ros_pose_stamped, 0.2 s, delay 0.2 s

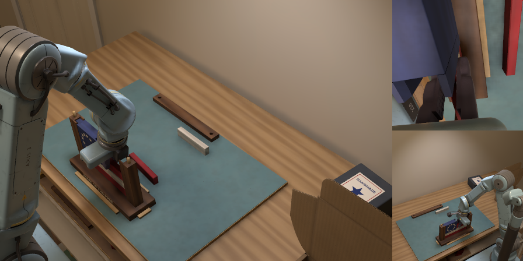R 387 141 107, 0 27 -96, 100 0 0, 12. Camera -36 -721 1026, 46 58 -67, 75 -66 -6
pose: {position: {x: 0.3871, y: 0.1413, z: 0.1065}, orientation: {x: -0.702, y: -0.699, z: -0.098, w: 0.097}}
gripper: {position: 0.0125}

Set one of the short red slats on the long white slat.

pose: {position: {x: 0.3870, y: 0.1415, z: 0.1065}, orientation: {x: -0.702, y: -0.699, z: -0.098, w: 0.097}}
gripper: {position: 0.0227}
